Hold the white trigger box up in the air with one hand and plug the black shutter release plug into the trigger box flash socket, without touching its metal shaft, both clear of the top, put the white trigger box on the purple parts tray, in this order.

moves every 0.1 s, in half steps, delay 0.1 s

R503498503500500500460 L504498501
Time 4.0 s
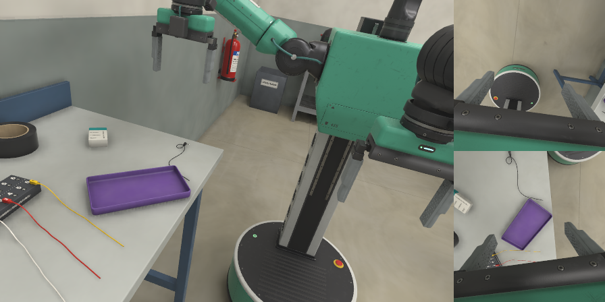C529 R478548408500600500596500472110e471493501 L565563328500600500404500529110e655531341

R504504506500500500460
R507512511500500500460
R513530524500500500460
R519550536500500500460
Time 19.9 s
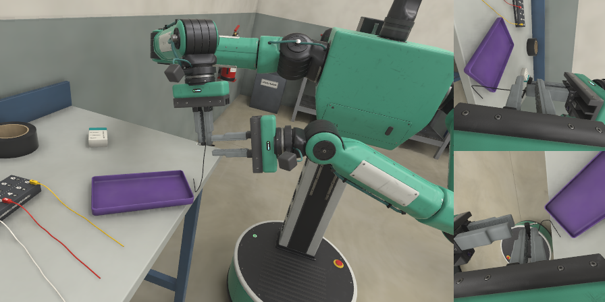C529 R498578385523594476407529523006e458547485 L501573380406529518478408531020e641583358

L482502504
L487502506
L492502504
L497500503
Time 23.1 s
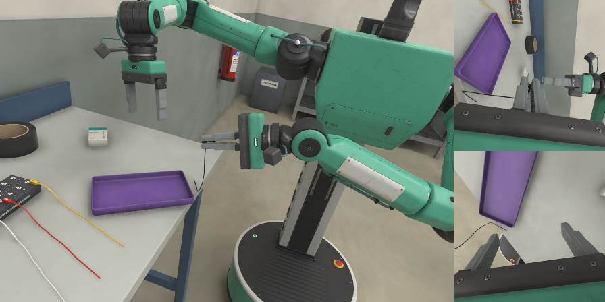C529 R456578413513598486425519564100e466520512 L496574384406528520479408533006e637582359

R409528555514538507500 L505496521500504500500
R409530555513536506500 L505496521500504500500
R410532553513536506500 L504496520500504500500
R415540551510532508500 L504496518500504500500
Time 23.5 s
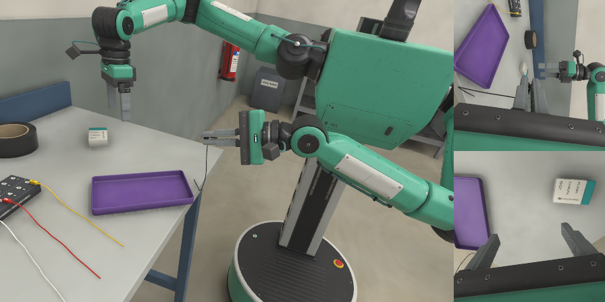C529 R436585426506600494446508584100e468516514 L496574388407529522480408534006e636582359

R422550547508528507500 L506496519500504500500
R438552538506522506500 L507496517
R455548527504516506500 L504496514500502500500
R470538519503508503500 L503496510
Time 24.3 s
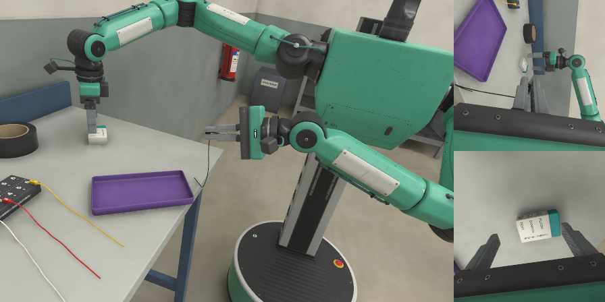C529 R416601437500600500465500594100e466518511 L497573393408529525481408534006e636582360

hold
hold
R497498514
R493500532500498500500
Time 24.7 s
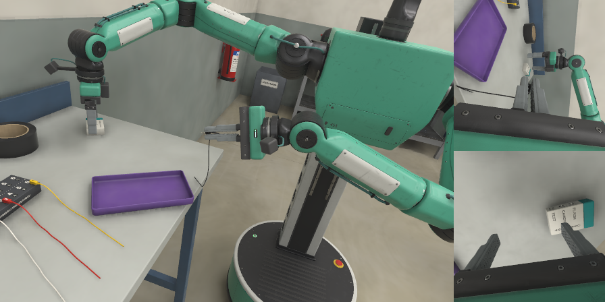C529 R416601438500600500465500594100e466518511 L497573393408529525481408534006e636582360

R488502553500494500500
R482504566500492500500
R485504554500494500500
R492502535500496500500
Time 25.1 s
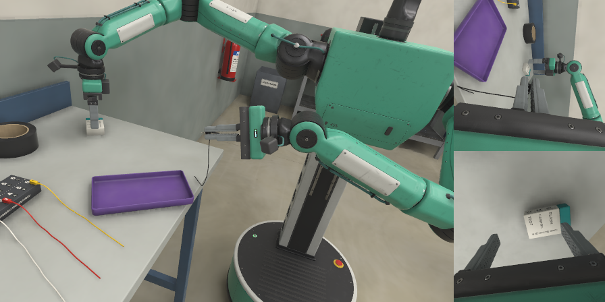C529 R412602448500600500462500592100e469514515 L497573393408529525481408534006e636582360

R497500516
hold
hold
R503496503
R502498505
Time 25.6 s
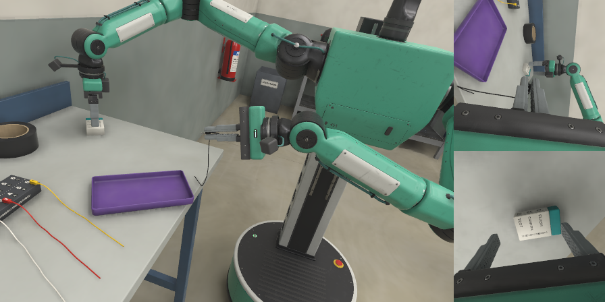C529 R411603452500600500460500592100e470513516 L497573393408529525481408534006e636582360

R499504510
R496514518
R496534518
R497548514500498500500
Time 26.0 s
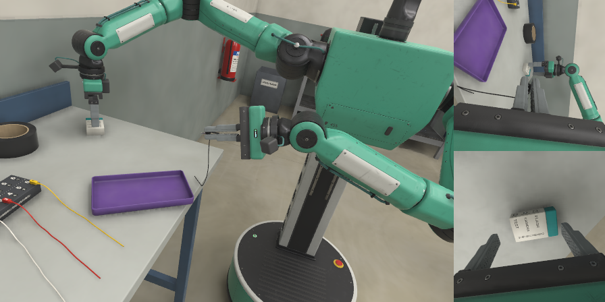C529 R410605454500600500460500592100e470513516 L497573393408529525481408534006e636582360

R498540506
R501526503
R504510501499500502500
hold
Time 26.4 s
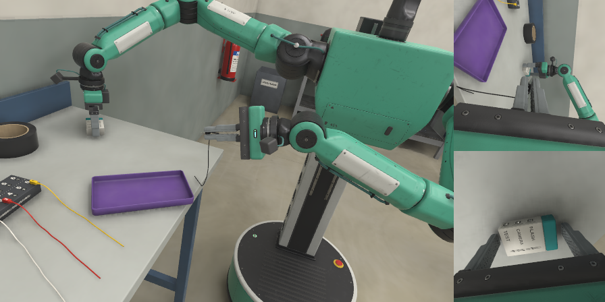C529 R409613456500600500460500591100e468515514 L497573393408529525481408534006e636582360

hold
hold
R501498503500500500460
R502498501500500500460
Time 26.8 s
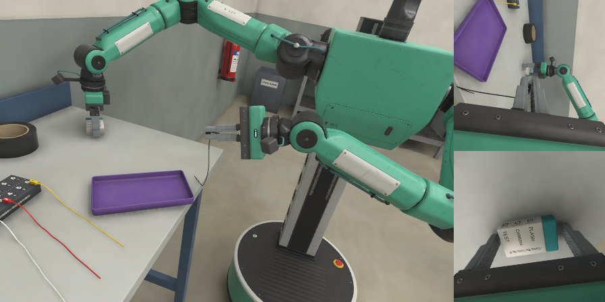C529 R410614456500600500460500591100e468515515 L497573393408529525481408534006e636582360

R502496501500500500460
R502496501500500500490
R502494501500500500490
R504480501500500500490
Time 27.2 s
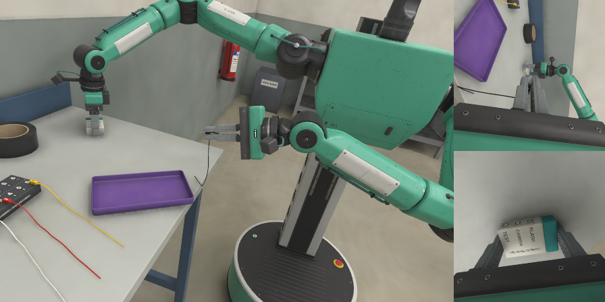C529 R409614456500600500460500591079e468515514 L497573393408529525481408534006e636582360

R503464503
R503452503
R504450501
R501468503
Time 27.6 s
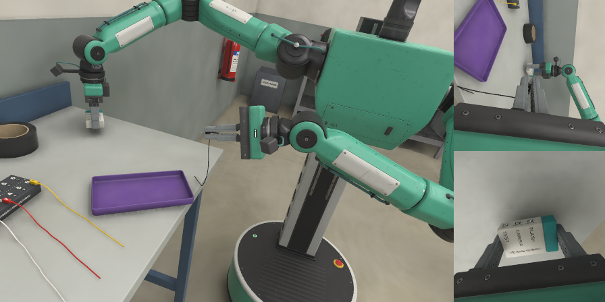C529 R409608456500600500460500591079e469513516 L497573393408529525481408534006e636582360

R502488501
hold
hold
R506484500500504500500
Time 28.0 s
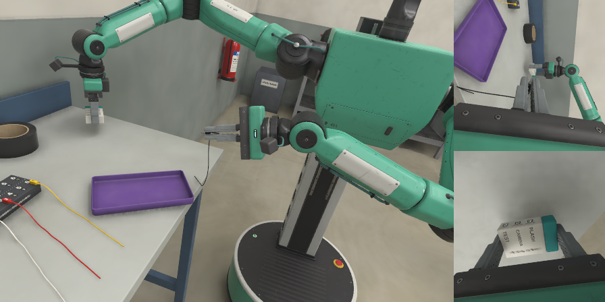C529 R409604456500600500460500591079e470512517 L497573393408529525481408534006e636582360

R510470497498512499500
R518452491496532499500
R527442484495554496500
R539444473496572494500
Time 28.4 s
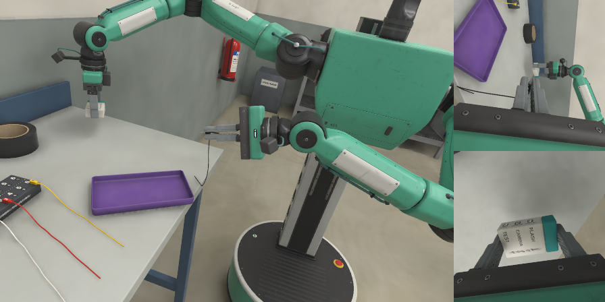C529 R412597454501600498477502597079e472510518 L497573393408529525481408534006e636582360

R548454464496582492500
R552468461497584490500
R552482459496584488500
R550490458496586488500
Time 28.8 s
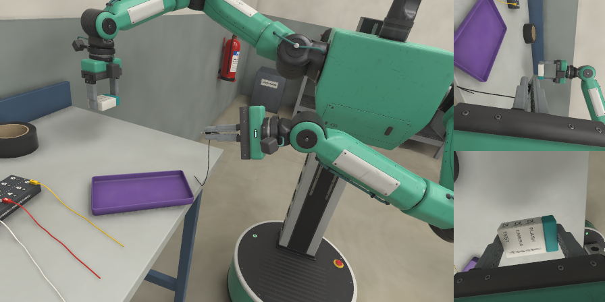C529 R422589446504600493537505593079e474504520 L497573393408529525481408534006e636582360

R550492460498586487500e498486487
R549494462499586485500e499482485
R549492462499586485500e499482485
R547492463500584483500e499484485
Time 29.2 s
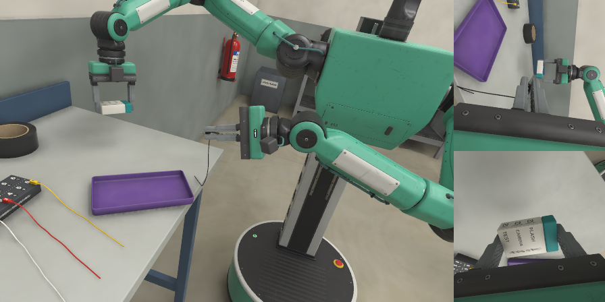C529 R432588436507599488587500550079e475500518 L497573393408529525481408534006e636582360

R546494465500584483500e500484483
R547494463500584481500e500482481
R547492463503584480500
R547492463503584478500
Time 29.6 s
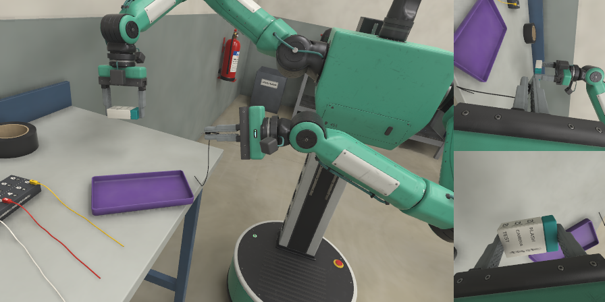C529 R442587428511598482598487488079e475495514 L497573393408529525481408534006e636582360

R548494464503584478500
R549494462504582476500e502474471
R549492462504582476500e504468465
R550492460505582474500e504468463
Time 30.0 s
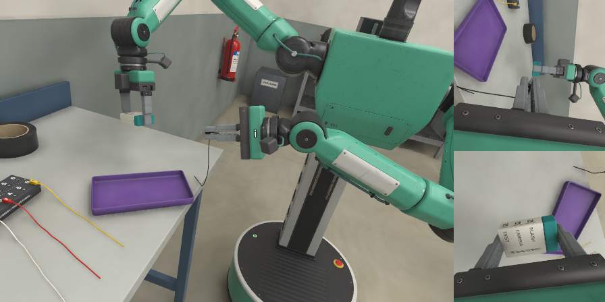C529 R452586419514596477568474432079e476489509 L497573393408529525481408534006e636582360

R553490457505582472500e504468459
R557490456505582472500e506468453
R563490454507580473500e506472458
R570488452507576473500e501486466
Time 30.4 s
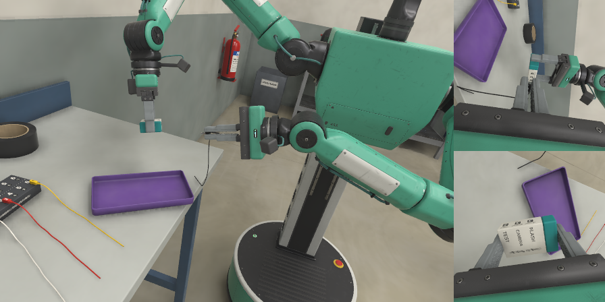C529 R464585409517594472509470405079e478481500 L497573393408529525481408534006e636582360

R575484454505566474500e502488471
R576480465503540484500e508480471
R570478476e507484479
R551482486e500498494
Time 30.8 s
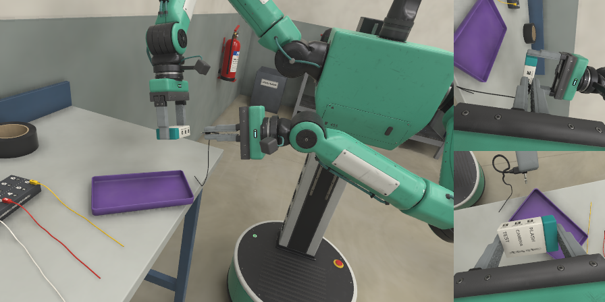C529 R480583399519593468468475409079e480475492 L497573393408529525481408534006e636582360

R532488494498500499500e496506501
hold
hold
hold
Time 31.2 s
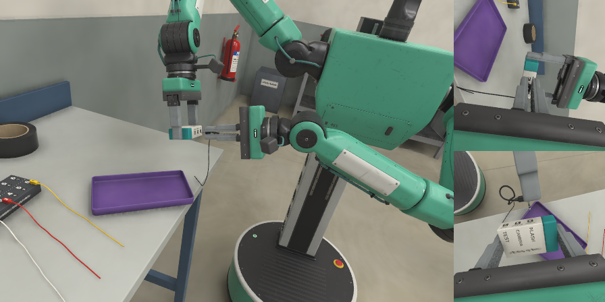C529 R485581398519593468467475409079e481475492 L497573393408529525481408534006e635582360

R504496501 L504498501
hold
hold
L499500504
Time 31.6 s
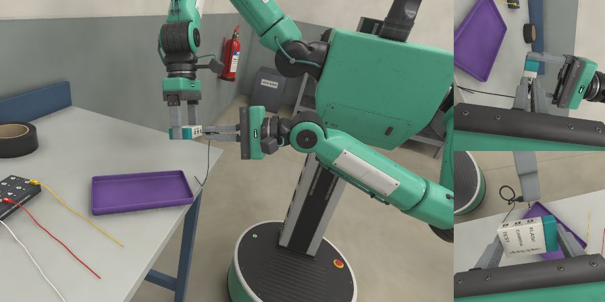C529 R486581398519593468468475409079e481475492 L497573393408529525481408534006e636582360

L496500505
L491502507500502500500
L489504507
L492502506
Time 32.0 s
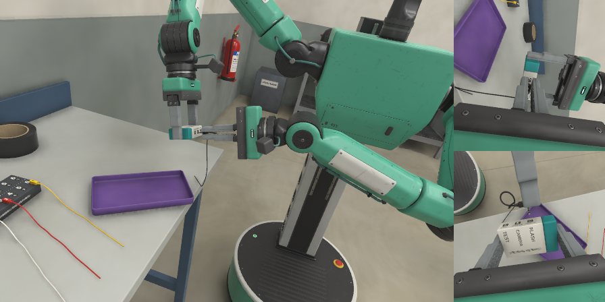C529 R486581398519593468468475409079e481475492 L495574394408529526481408534006e634582360

L495500507
L496498505
L497498503
L495500502
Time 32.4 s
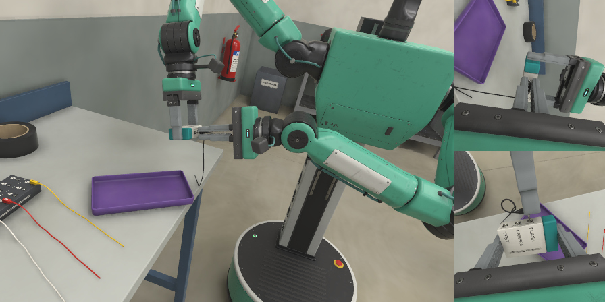C529 R486581398519593468468475409079e481475492 L493574394408529526481408534006e632582361

L494502504
L492502506
L490502505
L490502505
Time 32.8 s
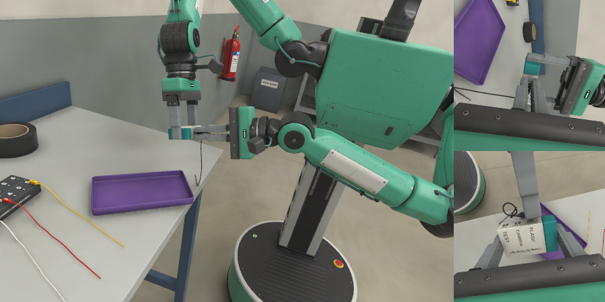C529 R485581398519593468467475409079e481474492 L492575395408529526481408534006e631582362

L489502507
L489502507
L489502507
hold
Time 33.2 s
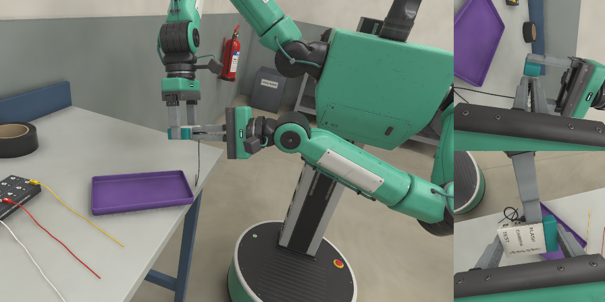C529 R485581398518593468467475409079e481474492 L490575395408529526481408534006e630581363

hold
L501500503
L504498501
L506498502
L508496501
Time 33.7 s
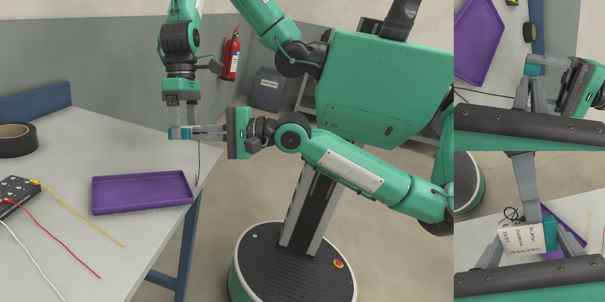C529 R485581398518593468467475409079e481474492 L490575395408529526481408534006e630581362

hold
hold
hold
L504498501500500500529
hold
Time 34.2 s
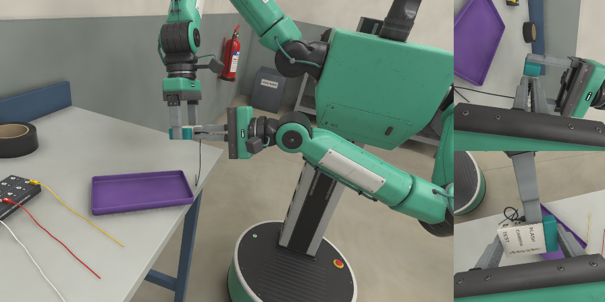C529 R486581398519593468468475409079e481474492 L491575395408529526481408534006e630581362

hold
hold
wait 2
L508496501
L518492498
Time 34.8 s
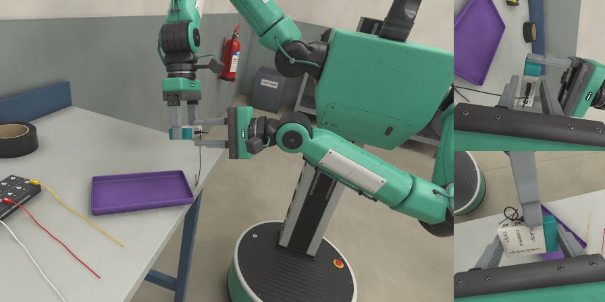C529 R485581398519593468468475409079e481475492 L491575395408529526481408534035e630581362

R497496503 L532488494
R485496506 L548484489
R472498507501488504500 L556480485
R461498503499466515500 L556482485e542504483
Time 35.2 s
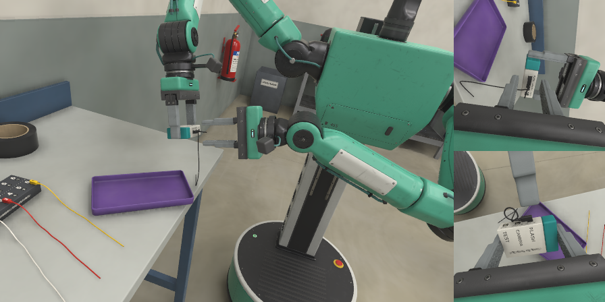C529 R484581398519593468468475409079e480475493 L497573393408529526481408534035e636582359

R457500496497446522500 L544486490
R461504484497434528500 L529490495
R466506476498428529500e470538471 L517492500
R474506472501424528500e471534460 L509496499
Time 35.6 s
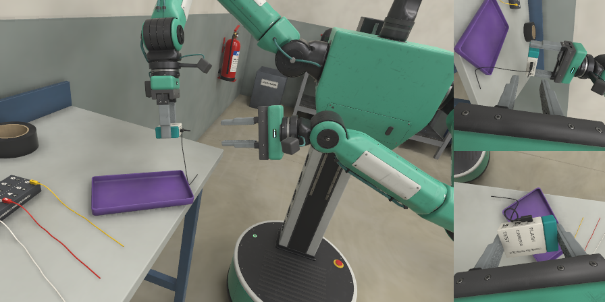C529 R476581398517594472500472404079e474484494 L506570391408529526481408534035e644583356

R481508470500424525500e474534459
R485508469500424523500e477530456
R486510472501424522500e482526454
R486512474504424520500e485520450
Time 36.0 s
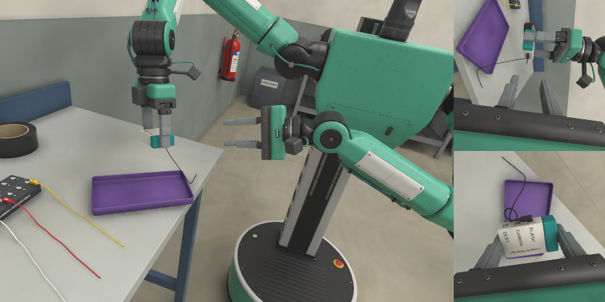C529 R470584391512597481558477421079e469490485 L507570390408529526481408534035e644583356

R487518476504424518500e489518447
R487524476505422517500e491514446
R490530480506422515500
R491532484506424515500
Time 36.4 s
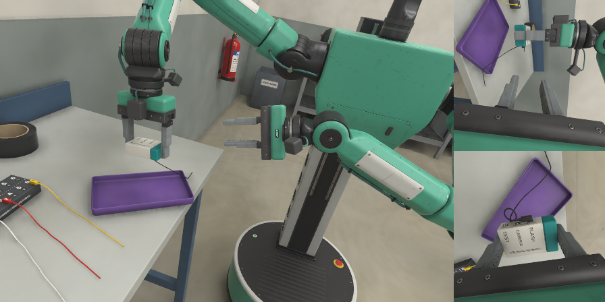C529 R466589384506599491596492475079e467494475 L507570390408529526481408534035e644583356

R494534487506432513500
R496534492506444508500
R498528495504460506500
R499520496501478503500
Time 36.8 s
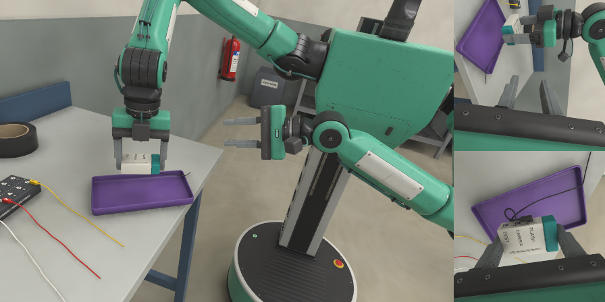C529 R464597381501600498597500526079e465497465 L507570390408529526481408534035e644583356

R501512498500492500500
R502502501500498500500
hold
hold
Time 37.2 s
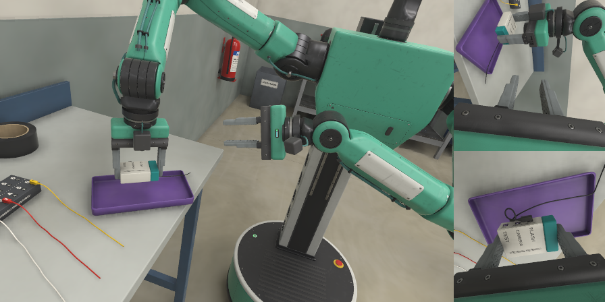C529 R463601380500600499593500536079e465499463 L507570390408529526481408534035e644583356

hold
R503504503
R507510505
R510522508499498502500
R512532508
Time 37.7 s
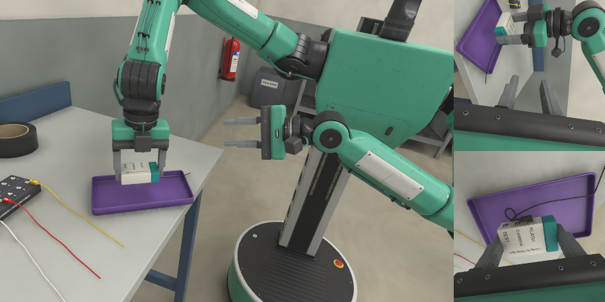C529 R464602380500600499593500536079e465499462 L507570390408529526481408534035e644583356

R510536508500498500500
R507534505
R505528504
R504520501
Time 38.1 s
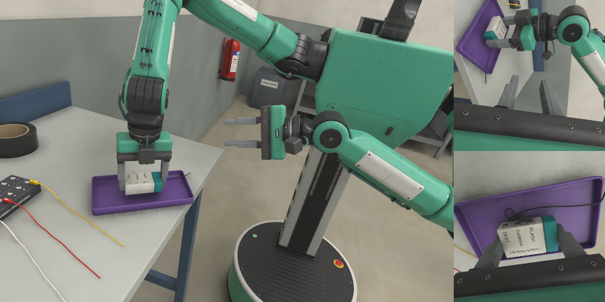C529 R466610382500600499593500537079e464501460 L507570390408529526481408534035e644583356

R504512501
R504506501
hold
R502498501500500500525
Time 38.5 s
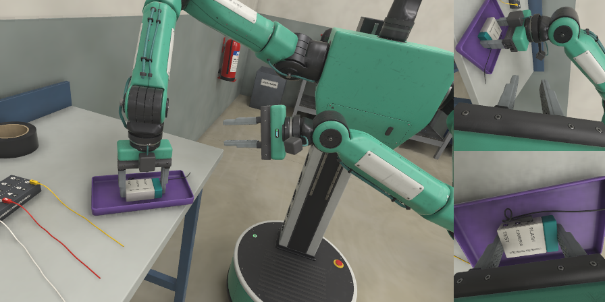C529 R466614382500600499593501537079e464503458 L507570390408529526481408534035e644583356

hold
hold
hold
R503496503
R503488503e503492497
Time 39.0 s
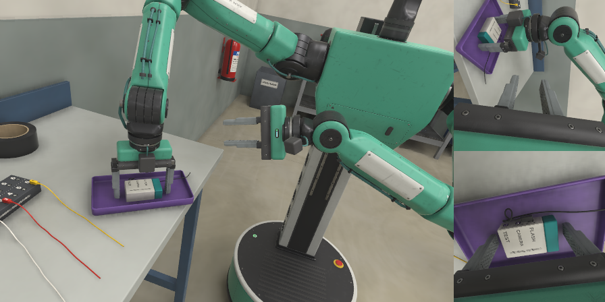C529 R466614382500600499593500537104e464503458 L507570390408529526481408534035e644583356

R503474503
R504454501
R501438503
R501424503
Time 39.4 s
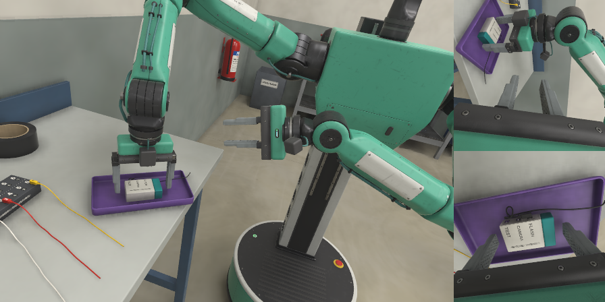C529 R466609382500600499593500537104e465500460 L507570390408529526481408534035e644583356

R503418503
R504426501
R504440501
R504460501
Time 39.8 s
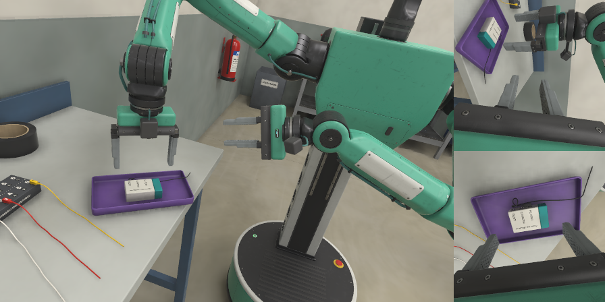C529 R466593382500600499593501537104e466496467 L507570390408529526481408534035e644583356

R501476503
R501486503
hold
hold
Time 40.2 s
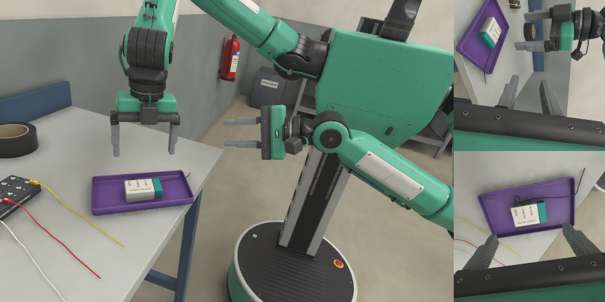C529 R466587382500600499593500537104e467494469 L507570390408529526481408534035e644583356

hold
hold
hold
hold
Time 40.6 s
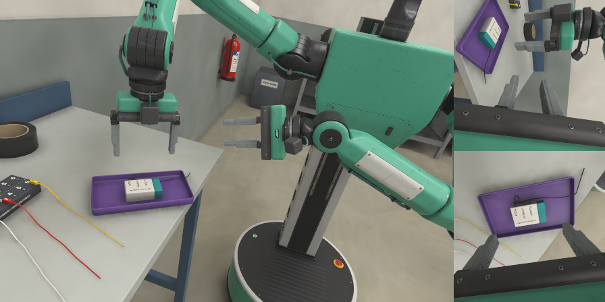C529 R466587382500600499593500537104e467494469 L507570390408529526481408534035e644583356

hold
hold
hold
hold
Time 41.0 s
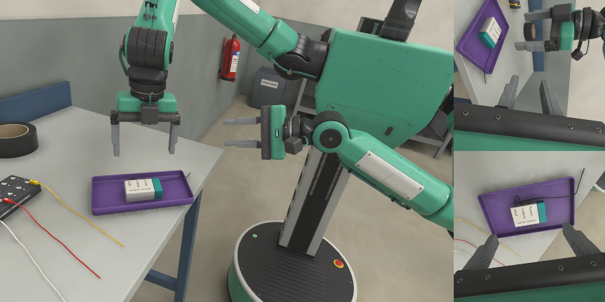C529 R466587382500600499593500537104e467494469 L507570390408529526481408534035e644583356

done
